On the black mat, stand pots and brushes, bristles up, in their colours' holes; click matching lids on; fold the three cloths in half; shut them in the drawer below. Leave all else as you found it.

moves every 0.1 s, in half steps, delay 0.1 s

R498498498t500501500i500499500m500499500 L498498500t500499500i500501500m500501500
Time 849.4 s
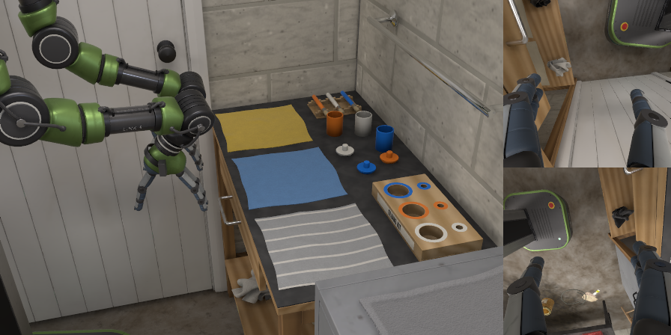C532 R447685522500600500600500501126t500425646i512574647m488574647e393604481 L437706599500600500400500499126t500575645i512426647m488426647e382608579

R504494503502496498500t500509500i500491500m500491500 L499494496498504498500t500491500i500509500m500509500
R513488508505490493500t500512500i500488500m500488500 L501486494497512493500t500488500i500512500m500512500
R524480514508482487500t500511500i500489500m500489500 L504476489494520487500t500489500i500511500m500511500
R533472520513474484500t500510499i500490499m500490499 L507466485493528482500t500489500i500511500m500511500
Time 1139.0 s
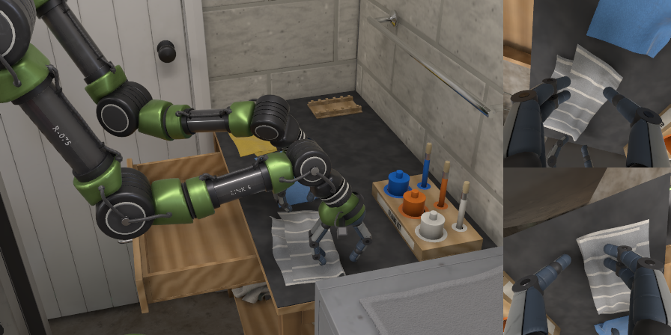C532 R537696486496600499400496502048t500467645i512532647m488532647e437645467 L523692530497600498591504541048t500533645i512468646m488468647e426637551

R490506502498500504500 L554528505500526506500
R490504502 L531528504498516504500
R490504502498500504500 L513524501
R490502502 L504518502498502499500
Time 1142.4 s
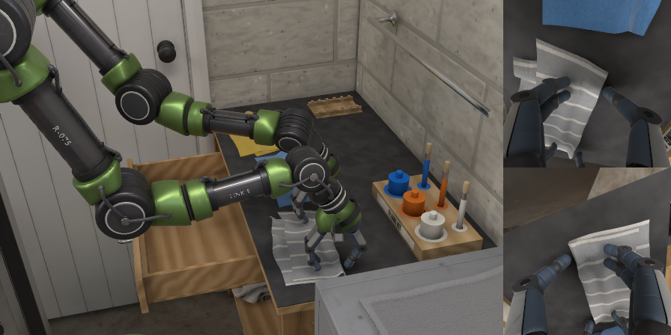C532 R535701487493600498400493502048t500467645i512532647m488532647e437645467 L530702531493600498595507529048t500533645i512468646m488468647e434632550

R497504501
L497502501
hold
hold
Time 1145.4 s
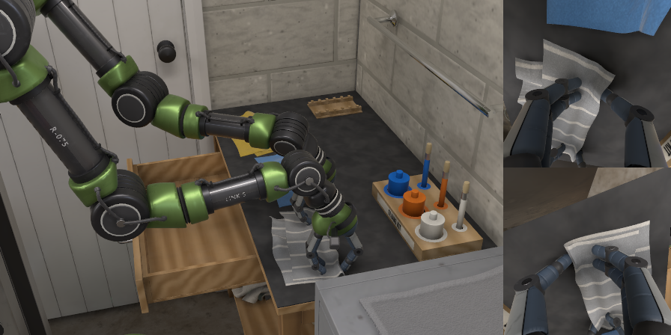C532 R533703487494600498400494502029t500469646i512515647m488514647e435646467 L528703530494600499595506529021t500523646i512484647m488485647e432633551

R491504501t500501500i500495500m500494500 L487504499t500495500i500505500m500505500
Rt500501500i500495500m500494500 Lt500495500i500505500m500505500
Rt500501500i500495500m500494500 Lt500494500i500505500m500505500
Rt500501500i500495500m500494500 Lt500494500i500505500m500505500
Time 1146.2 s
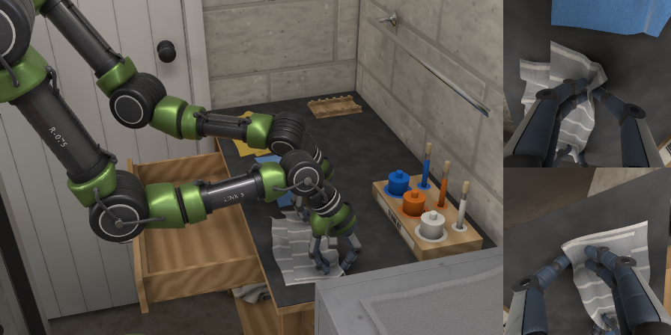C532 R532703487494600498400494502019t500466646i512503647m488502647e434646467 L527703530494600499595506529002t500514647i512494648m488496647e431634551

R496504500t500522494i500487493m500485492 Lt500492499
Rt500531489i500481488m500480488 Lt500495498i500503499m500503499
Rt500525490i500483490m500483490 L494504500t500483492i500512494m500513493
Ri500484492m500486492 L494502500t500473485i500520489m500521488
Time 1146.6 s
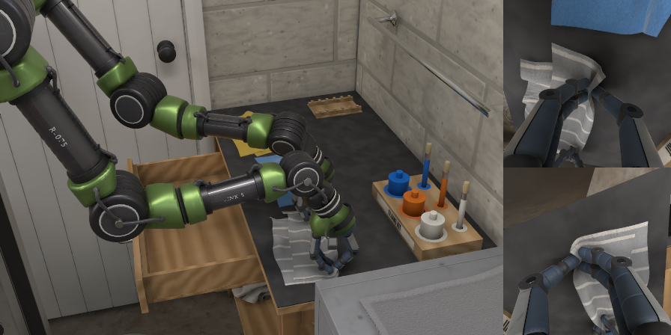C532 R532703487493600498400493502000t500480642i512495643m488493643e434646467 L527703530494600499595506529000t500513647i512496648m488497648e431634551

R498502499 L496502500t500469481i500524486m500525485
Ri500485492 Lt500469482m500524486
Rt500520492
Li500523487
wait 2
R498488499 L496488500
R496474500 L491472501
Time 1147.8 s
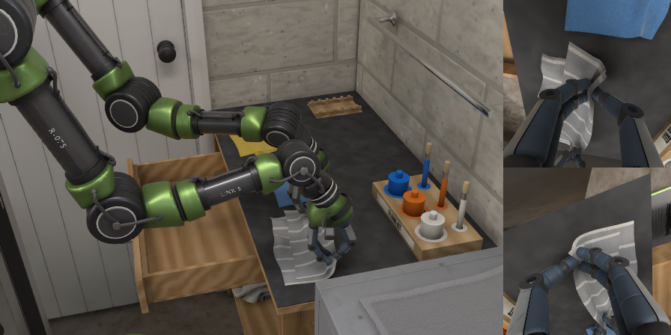C532 R530696487494600499400494502000t500480643i512494643m488493643e432647467 L523695530495600499596505528000t500512646i512497647m488498647e427636551

R448438506502498496500 L443442502501504492500
R445444507502498496500 L441446506
R441450510502496496500 L437450510502502496500
R438454513 L435454514
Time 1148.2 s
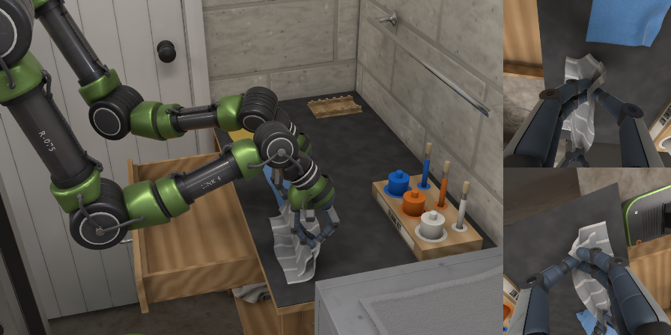C532 R520684488497600500400497501000t500480643i512494643m488493643e423649465 L513685530500600500597501526000t500511646i512497647m488498647e415643554

R434460518501494498500 L434458518
R431462519501494498500 L433462520
R431464519501494498500 L431464521
R431466519501494498500 L431466521
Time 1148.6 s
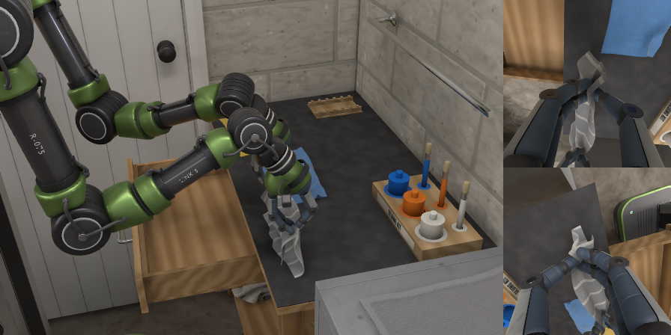C532 R509678491499600500400499497000t500480643i512494643m488493643e415651463 L501678533500600500597500526000t500511646i512497647m488498647e406647557

R429472518 L429470520
R427478519501496498500 L428476522
R425488518500496500500 L426486521
R424496520500496500500 L423494522
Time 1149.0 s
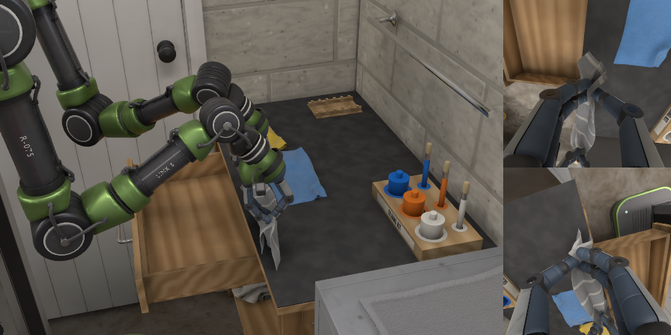C532 R498674494500600501400500495000t500480643i512494643m488493643e409651461 L491674536500600500597500526000t500511646i512497647m488498647e399649559

R424500520500496500500 L422500521
R422504519500496500500 L422504521
R422504519t500520491 L424504520
R422506519499496502500 L424506520
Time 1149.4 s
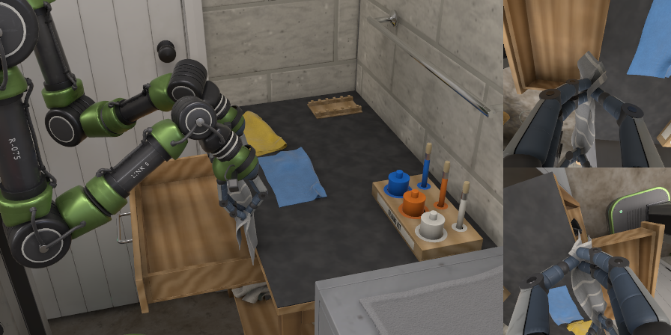C532 R484674498500600500400500493000t500480643i512494643m488493643e397651455 L476674540500600500597500526000t500511646i512497647m488498647e385651564

R425506518 L424506520
R425506518 L423506522
R425504518500498500500 L422504521
R424504520500496500500 L422504519
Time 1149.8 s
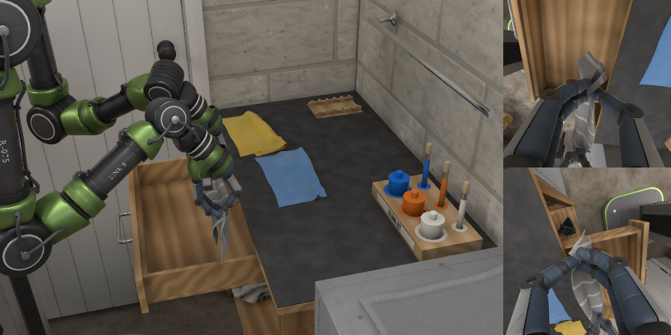C532 R471675501500600500400500491000t500480643i512493643m488493643e391650448 L463675544500600500597500526000t500511646i512497647m488498647e372651569

R424504520 L422506519
R423506517502496501500 L422506519
R423506517 L422506519
R422506515 L423506517
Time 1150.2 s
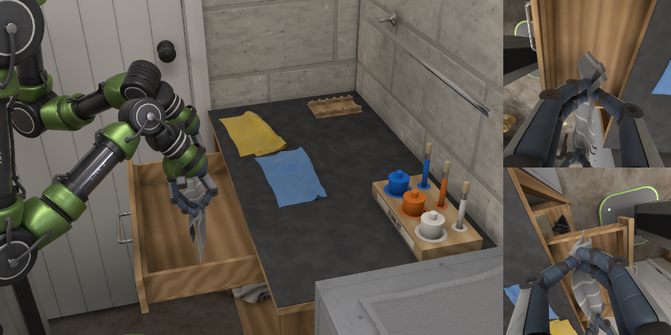C532 R460676504500600500401500489000t500480643i512493643m488493643e388649442 L452676547500600500597500526000t500511646i512497647m488498647e362650574

R423506513500498500500 L422506515
R423506509 L422506510
R422506504 L421506508
R423506502 L422506504
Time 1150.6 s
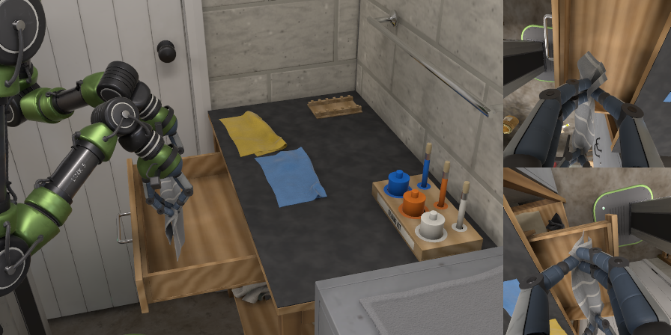C532 R445677506501600500401501488000t500481643i512493643m488493643e389646430 L437677549500600500597500526000t500511646i512497647m488498647e347644584

R423508502 L423506502
R424508500 L421506501
R424508500 L421508501
R424508500 L421510501
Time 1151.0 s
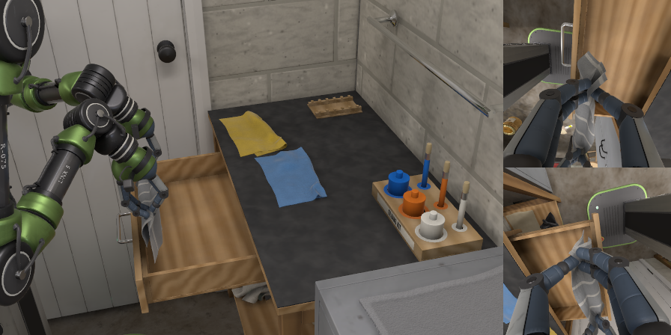C532 R432678506501600500401501488000t500481643i512493643m488493643e396644423 L424678550500600500597500526000t500511646i512497647m488498647e340637597

R425516499 L424518500
R429524498 L429524498
R439532496 L438532498
R452536495 L450536496
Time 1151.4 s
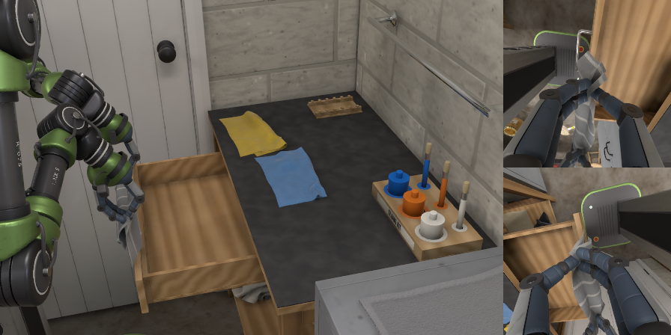C532 R420681506501600500401501488000t500481643i512493643m488493643e404643420 L412681550500600500597500526000t500511646i512497647m488498647e342632611

R464536493 L463534495
R474530494 L476528496
L486518496
R493508497
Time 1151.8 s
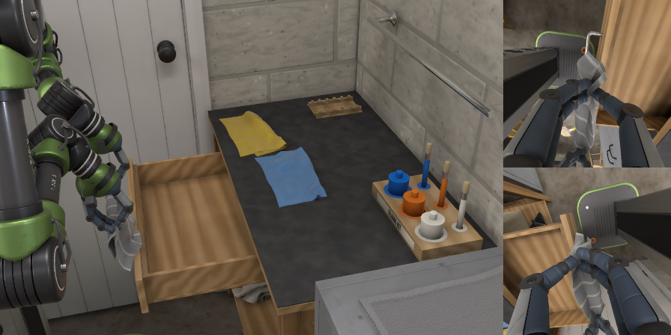C532 R415687506501600500401501488000t500481643i512493643m488493643e410642419 L407687549500600500597500526000t500511646i512497647m488498647e352629622

hold
hold
hold
hold
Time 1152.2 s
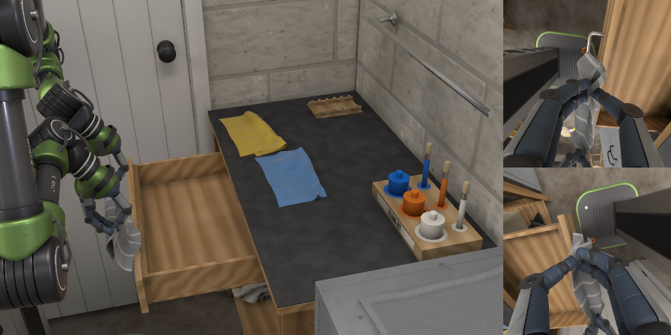C532 R414688506500600500401500488000t500481643i512493643m488493643e411642419 L406687549500600500597500526000t500511646i512497647m488498647e353629622

hold
R501500498
L501500498
hold
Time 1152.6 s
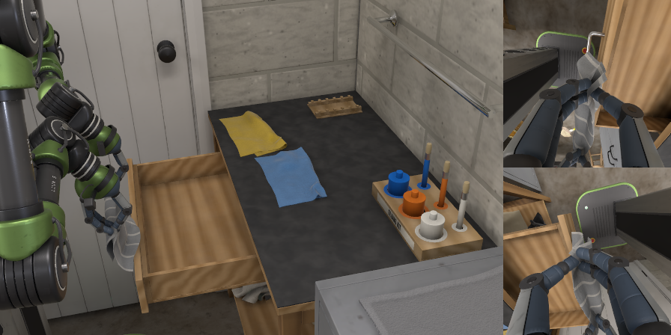C532 R414688505500600500401500488000t500481643i512493643m488493643e411642419 L406687549500600500597500526000t500511646i512497647m488498647e353629622

R501500498
hold
hold
hold
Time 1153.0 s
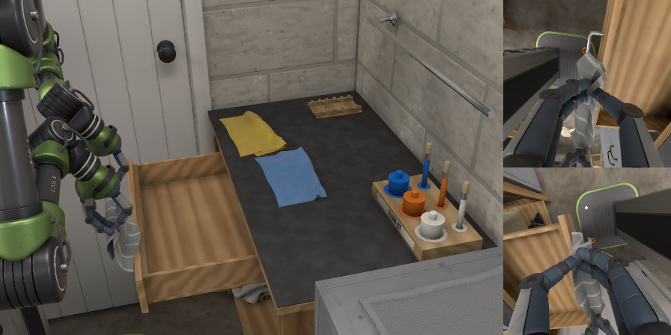C532 R414688505500600500401500488000t500481643i512493643m488493643e411642419 L406688549500600500597500526000t500511646i512497647m488498647e353629622

R496508498 L496508498
R494518498 L494518500
R493530497 L492530499
R493538497 L492538499
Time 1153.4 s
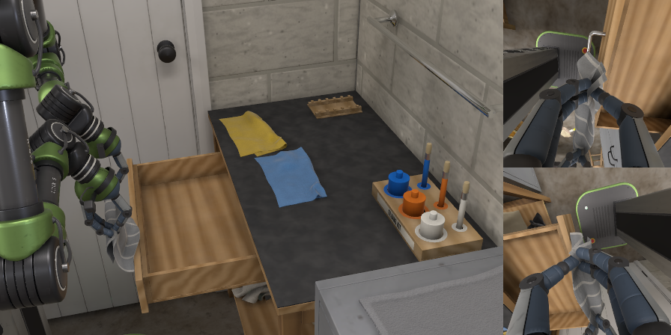C532 R414690505500600500401500488000t500481643i512493643m488493643e411642419 L406690549500600500597500526000t500511646i512497647m488498647e354629623

R494544498 L494542498
R501546498 L500544500
R509544499 L508544501
R516540503 L516540504
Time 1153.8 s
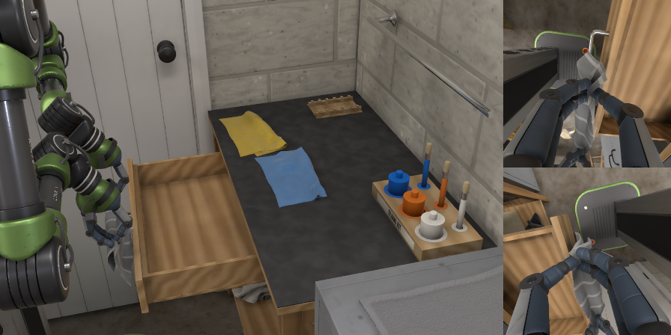C532 R414698505500600500401500488000t500481643i512493643m488493643e411642418 L406698549500600500597500526000t500511646i512497647m488498647e355630622

R524534504 L524536506
R532528507 L532530507
R538522507 L537524509
R540520508 L541518511
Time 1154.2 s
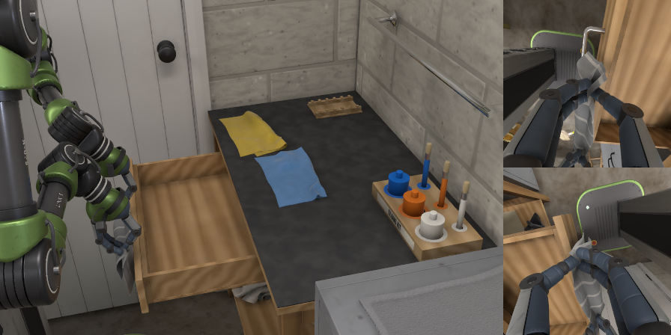C532 R418703506500600500401500488000t500481642i512493643m488493643e408642418 L410703549499600500597501526000t500511646i512497647m488498647e349631617

R542518509 L544516510
R542516509 L544516510
R544514508 L544514510
R544514508 L544514510
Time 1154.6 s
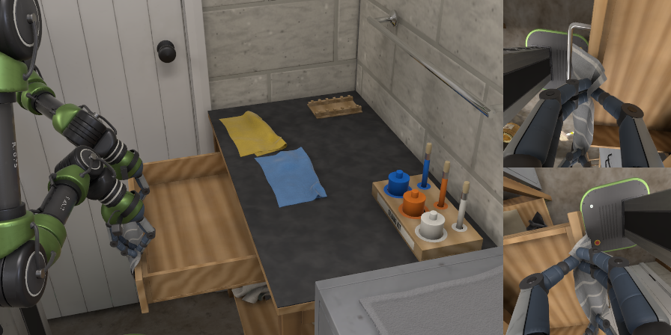C532 R426706508500600500401500488000t500481642i512493643m488493643e400643420 L418706551499600500597501526000t500511646i512497647m488498647e338634603

R544516510 L544514510
R542516509 L544516510
R542518509 L541520511
R540522508 L539522510
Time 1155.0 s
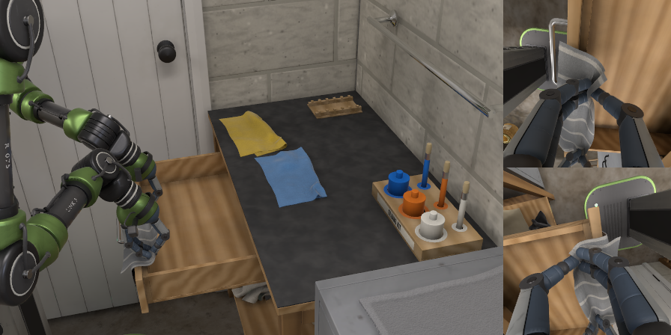C532 R432709509500600500401500488000t500481642i512493643m488493643e396644423 L424709553499600500597501526000t500511646i512497647m488498647e336637595

R538524507 L537524509
R536526507 L537526509
R536528507 L535528508
R536530507 L535528508
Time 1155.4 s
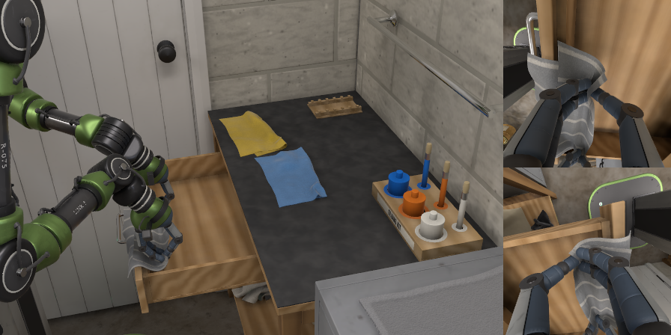C532 R440714511500600500401500488000t500481642i512493643m488493643e393646429 L432714554499600500597501526000t500511646i512497647m488498647e338640585

R535530508 L535528508
R535528508 L535528508
R535528508 L535528508
R536526507 L535526508
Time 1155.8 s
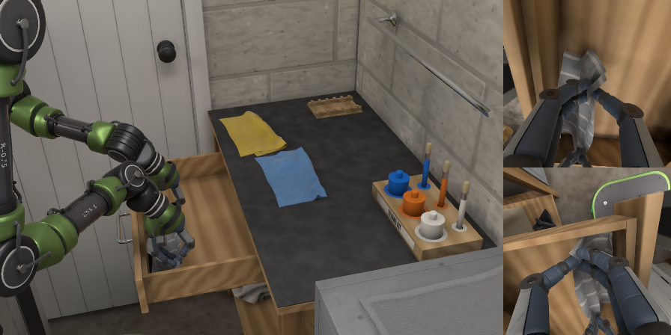C532 R446719513500600500401500488000t500481642i512493643m488493643e392647434 L438719556499600500597501526000t500511646i512497647m488498647e342643580

R536526507 L537526509
R537524509 L538524507
R538522507 L537522509
R540522508 L540520508
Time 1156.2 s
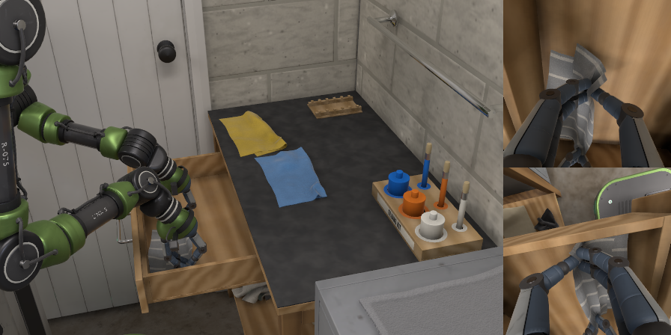C532 R452723514500600500401500488000t500481642i512493643m488493643e392649439 L444723557499600500597501526000t500511646i512497647m488498647e347646576

R540520508 L539520510
R540520508 L540520508
R540520508 L541520511
R540520508 L539520510
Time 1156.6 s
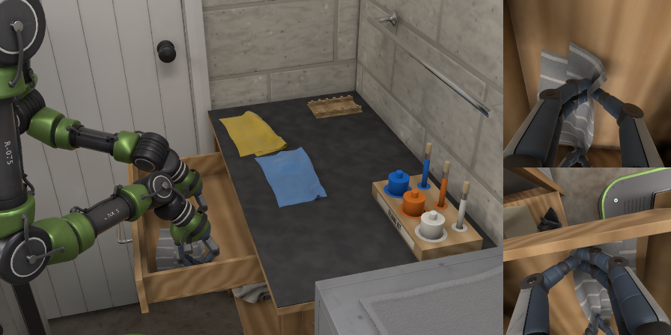C532 R459727515500600500401500488000t500481642i512493643m488493643e394650445 L451727559499600500597501526000t500511646i512497647m488498647e353648572

R537518509 L537518509
R532516507 L532516507
R526512505 L526512506
R518508503 L520508504
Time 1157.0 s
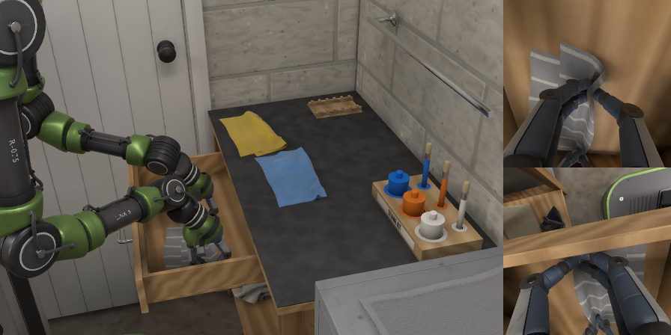C532 R465730517500600500401500488000t500481642i512493643m488493643e396651449 L457730560499600500597501526000t500511646i512497647m488498647e359649570

R512504503 L512506503
hold
hold
hold
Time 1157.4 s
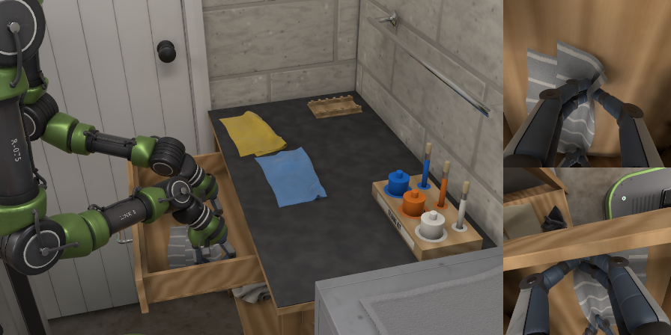C532 R467731517500600500401500488000t500481642i512493643m488493643e397651451 L459731561500600500597500526000t500511646i512497647m488498647e361650570

R498500499i500487492 L498500499t500471483i500522488
R498502499t500515495i500497497m500497496 Lt500480489i500513493m500514492
Rt500504500i500515502m500515502 Lt500498496i500494498m500494497
Rt500496503i500528504m500526503 Lt500511500i500481500m500481500
Rt500492503i500527503m500524503 Lt500514500i500479500m500479499
Rt500492503i500521502m500521502 Lt500515502i500482501m500481501
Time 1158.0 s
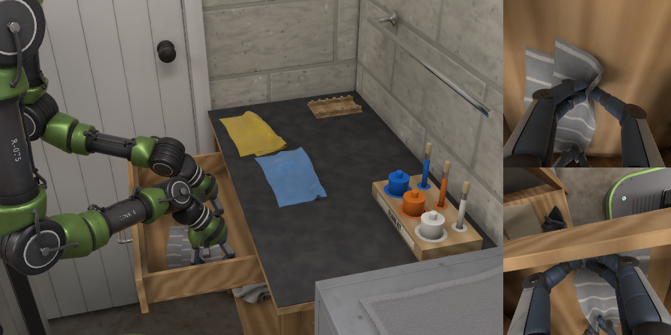C532 R467731517500600500401500488017t500479645i512515646m488513646e397651451 L459731561500600500597500526017t500518645i512484646m488484646e361650570

Ri500509501m500511501 Lt500506501i500492501m500492501
R498496499m500505500 L498496499i500498500
R498492499m500501500 L498492499t500499500
R496486498i500499500 L498486499t500495499i500504499m500504499
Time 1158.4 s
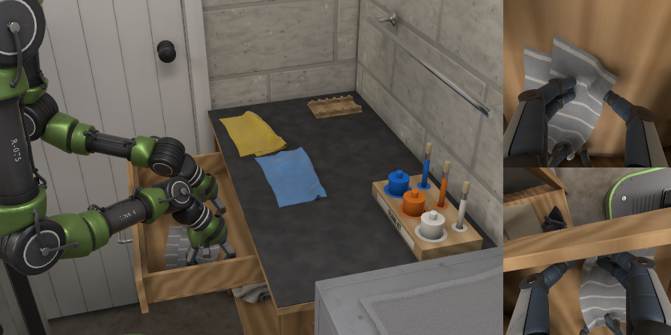C532 R467731517500600500401500488031t500476646i512524647m488523646e397651451 L459730561500600500597500526032t500525646i512476647m488476647e361650570

R490478498 L496478498t500499500i500501500m500501499
R483472495 L493472497
R473474493 L488474497t500502500m500499500
R466480492 L484480497
